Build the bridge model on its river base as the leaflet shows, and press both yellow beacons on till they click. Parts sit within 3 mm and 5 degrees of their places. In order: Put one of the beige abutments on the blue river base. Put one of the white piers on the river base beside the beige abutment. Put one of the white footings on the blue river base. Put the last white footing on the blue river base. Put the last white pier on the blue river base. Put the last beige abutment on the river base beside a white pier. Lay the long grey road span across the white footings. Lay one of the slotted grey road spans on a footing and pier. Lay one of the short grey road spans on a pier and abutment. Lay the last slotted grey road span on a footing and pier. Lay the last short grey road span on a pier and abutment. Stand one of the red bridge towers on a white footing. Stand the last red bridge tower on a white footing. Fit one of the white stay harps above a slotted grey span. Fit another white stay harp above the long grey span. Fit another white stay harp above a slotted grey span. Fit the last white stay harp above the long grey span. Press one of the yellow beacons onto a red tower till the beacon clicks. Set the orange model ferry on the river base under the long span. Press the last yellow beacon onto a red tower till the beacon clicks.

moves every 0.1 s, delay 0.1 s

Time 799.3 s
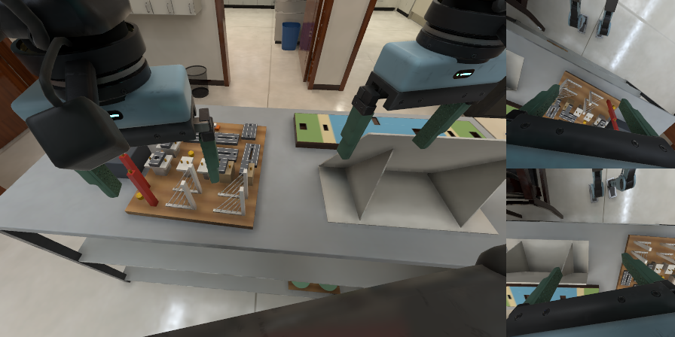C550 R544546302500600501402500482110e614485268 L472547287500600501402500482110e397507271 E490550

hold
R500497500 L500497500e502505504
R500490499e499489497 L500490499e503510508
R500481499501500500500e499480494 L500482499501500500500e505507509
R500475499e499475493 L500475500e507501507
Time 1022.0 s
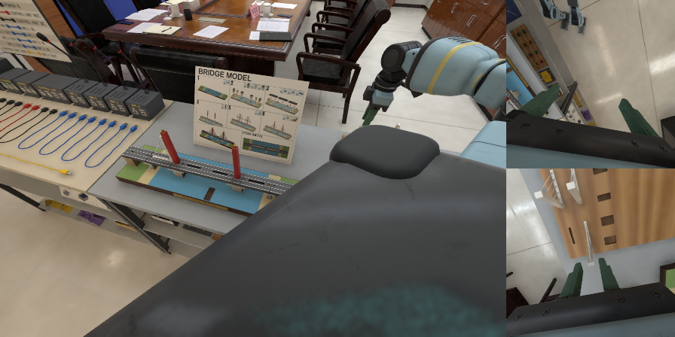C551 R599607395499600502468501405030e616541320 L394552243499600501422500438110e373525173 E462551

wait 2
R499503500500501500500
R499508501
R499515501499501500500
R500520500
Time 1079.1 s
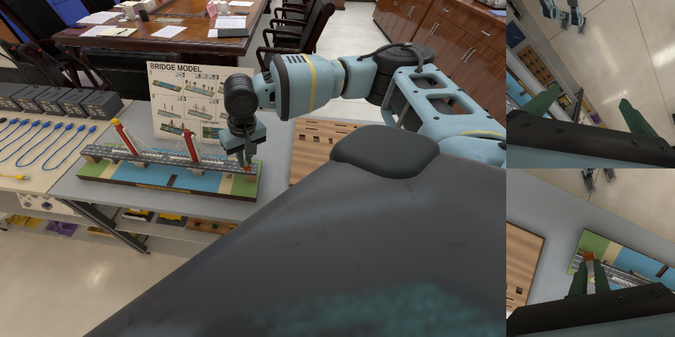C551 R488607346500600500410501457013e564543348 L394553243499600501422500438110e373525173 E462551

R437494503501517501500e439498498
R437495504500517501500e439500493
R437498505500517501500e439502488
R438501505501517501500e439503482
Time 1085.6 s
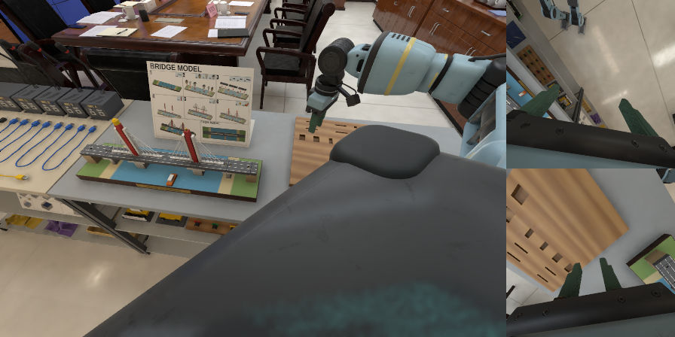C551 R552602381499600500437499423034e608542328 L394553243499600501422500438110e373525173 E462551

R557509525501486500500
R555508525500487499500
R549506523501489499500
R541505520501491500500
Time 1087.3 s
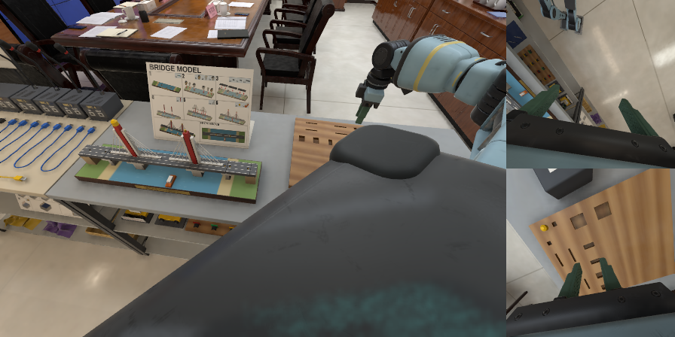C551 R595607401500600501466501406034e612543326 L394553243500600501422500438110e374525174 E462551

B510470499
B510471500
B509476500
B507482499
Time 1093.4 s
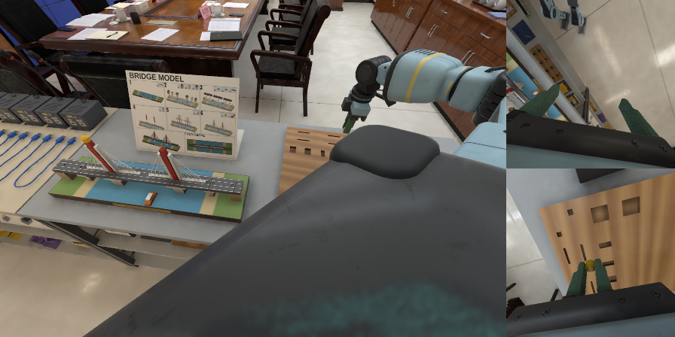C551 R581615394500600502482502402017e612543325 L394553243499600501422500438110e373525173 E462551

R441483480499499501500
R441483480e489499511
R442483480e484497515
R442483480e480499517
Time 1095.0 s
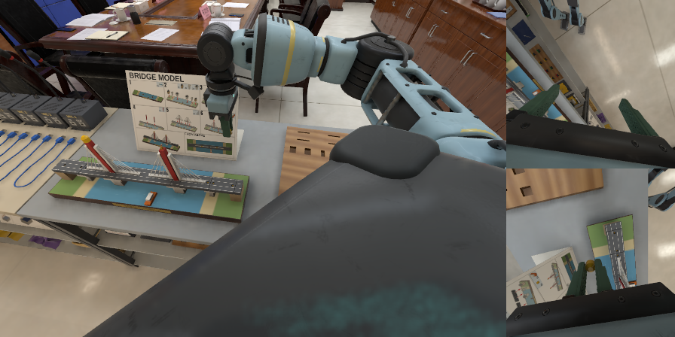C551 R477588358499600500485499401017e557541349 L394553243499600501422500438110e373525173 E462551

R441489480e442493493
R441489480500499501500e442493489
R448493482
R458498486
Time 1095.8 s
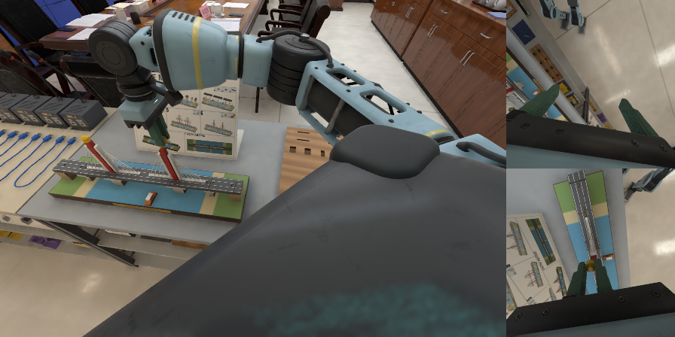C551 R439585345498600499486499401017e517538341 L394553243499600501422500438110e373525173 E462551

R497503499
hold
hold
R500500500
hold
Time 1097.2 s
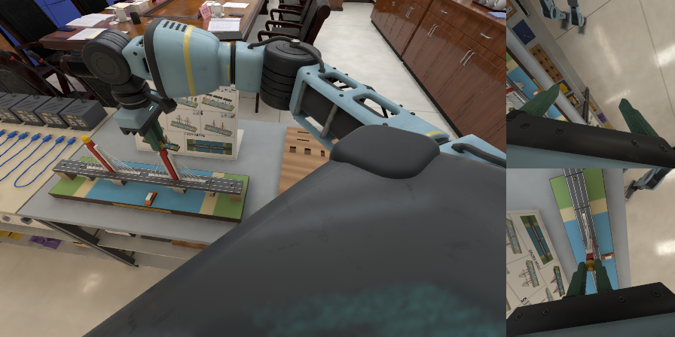C551 R437588344499600500486500401017e514540339 L394553243499600501422500438110e373525173 E462551

R500504500
R500504500
R500504500
hold
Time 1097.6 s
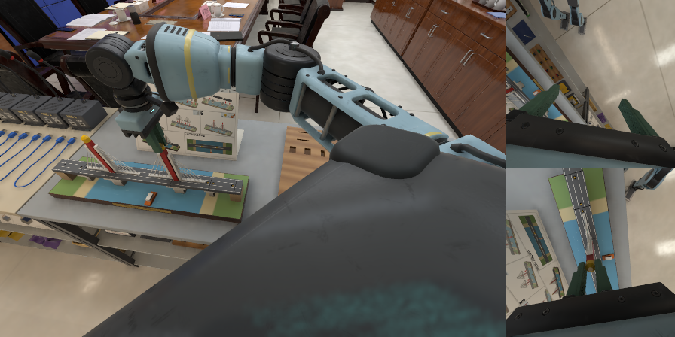C551 R437589344499600500486500401017e514541339 L394553243499600501422500438110e373525173 E462551

R500500500
hold
hold
hold
hold
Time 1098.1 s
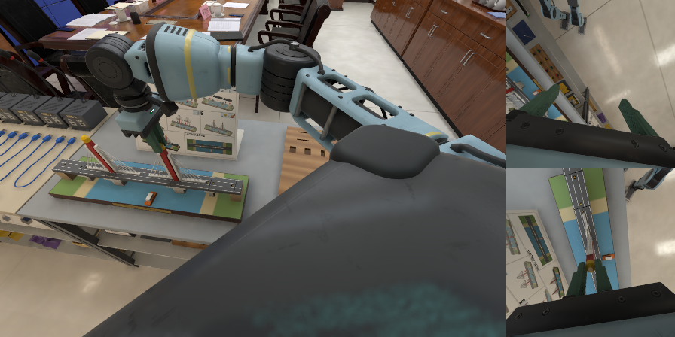C551 R437589344499600500486500401017e514541339 L394553243499600501422500438110e373525173 E462551

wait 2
R500502500
R500504500
R500506500
R500508500
R500510500
R501512500500500499500
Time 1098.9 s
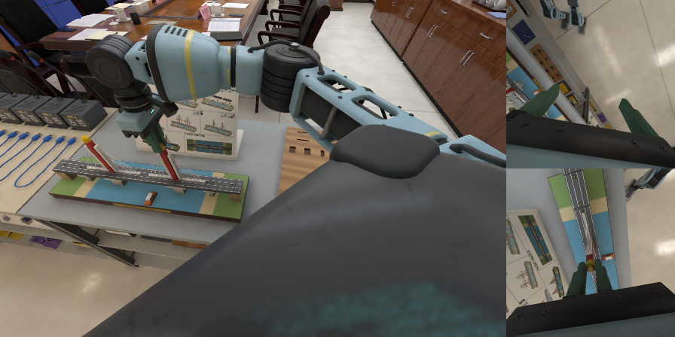C551 R436590344498600500486500401017e514541340 L394553243499600501422500438110e373525174 E462551

R501514501
R499501501500500500500
R500501501
hold
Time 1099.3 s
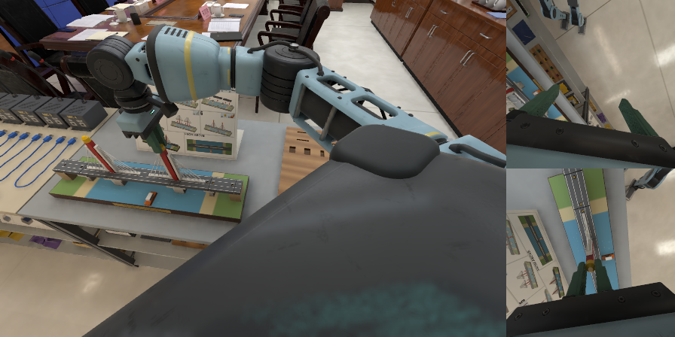C551 R436590344498600500486500401017e514541340 L394553243499600501422500438110e373525174 E462551

hold
R500501500
hold
R500501500500500499540
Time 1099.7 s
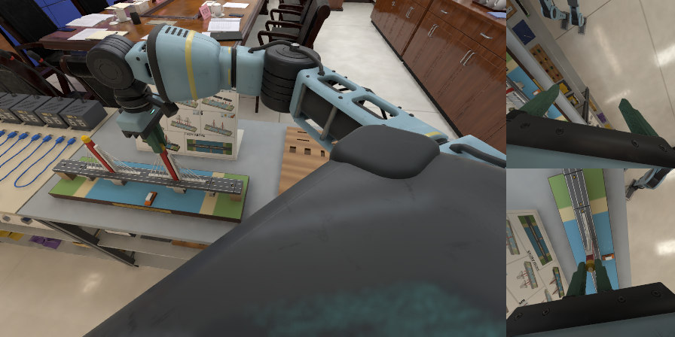C551 R437590344498600500486500401017e514541340 L394553243499600501422500438110e373525173 E462551

R500501500500500499540
R500500500500500500540
R500499500500500500540
R500500500500500500526
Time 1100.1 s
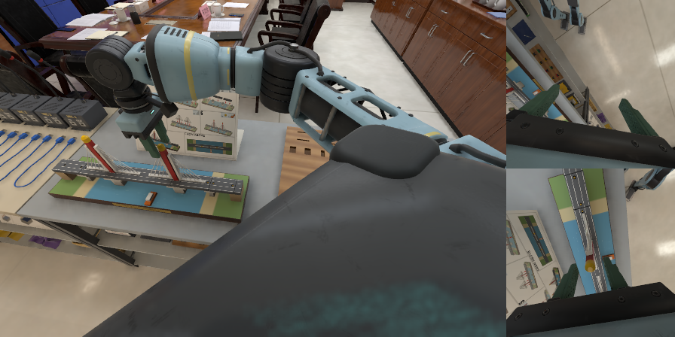C551 R437590344499600500486500401054e514541339 L394553243499600501422500438110e373525173 E462551

hold
hold
L500501500
R500499500
R500495500
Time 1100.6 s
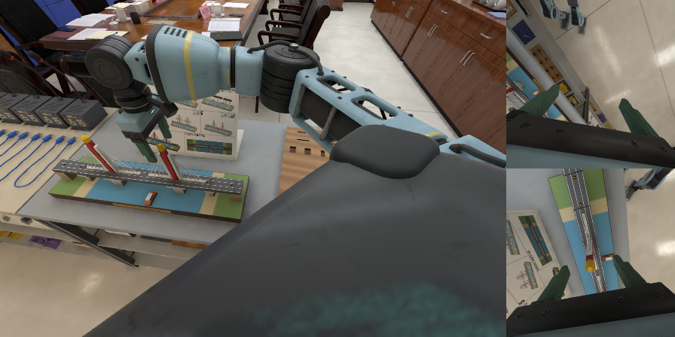C551 R437590344499600500486500401080e514541339 L394553243499600501422500438110e373525173 E462551

R500491500
R501486499
R501482498
R503478493
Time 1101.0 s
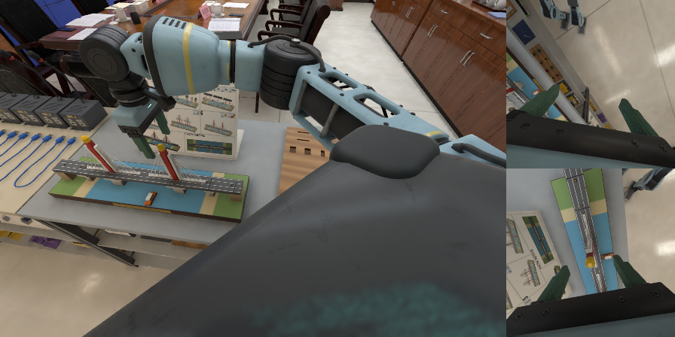C551 R437585343499600500486500401080e514539339 L394553243499600501422500438110e373525173 E462551

R506477485
R511481473
R516486463e511492505
R517490461e510493504
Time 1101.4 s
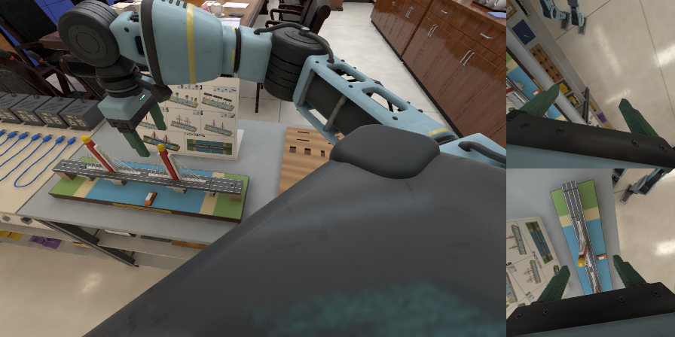C551 R441576334499600500486500401080e516535340 L394553243499600501422500438110e373525173 E462551

R515493464e507496502
R511496472
R508498480
R506499486
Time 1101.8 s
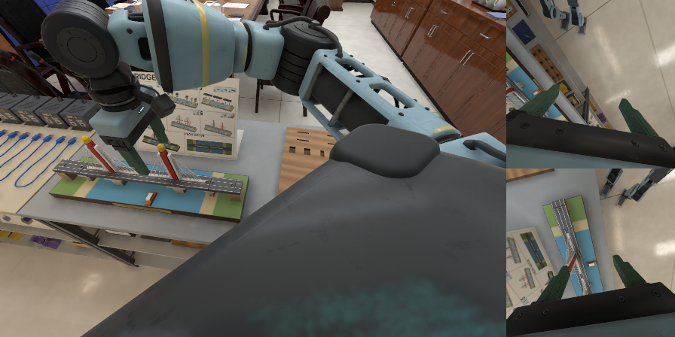C551 R446573321499600501486500401080e519534342 L394553243499600501422500438110e373525173 E462551

R504498491
R502499495500500500500
hold
hold
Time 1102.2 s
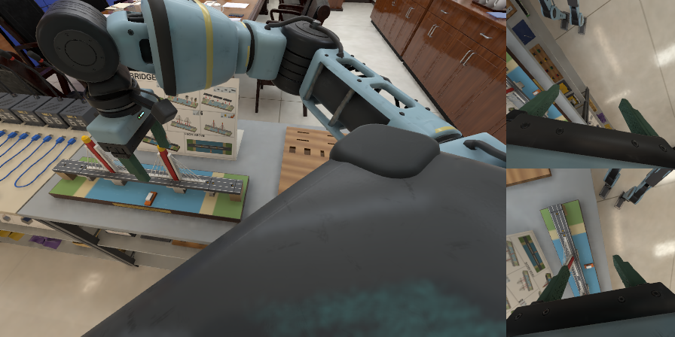C551 R448573317499600501486500401080e519533342 L394553243499600501422500438110e373525173 E462551

hold
hold
hold
hold
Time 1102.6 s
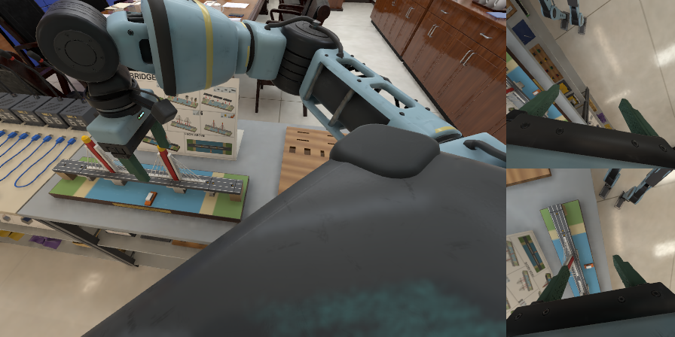C551 R448573317499600500486500401080e519534342 L394553243499600501422500438110e373525173 E462551

hold
hold
hold
hold
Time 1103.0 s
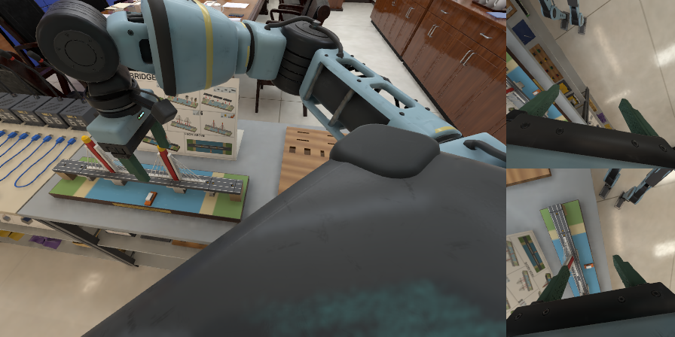C551 R448573317499600500486500401080e519534342 L394553243499600501422500438110e373525173 E462551

done
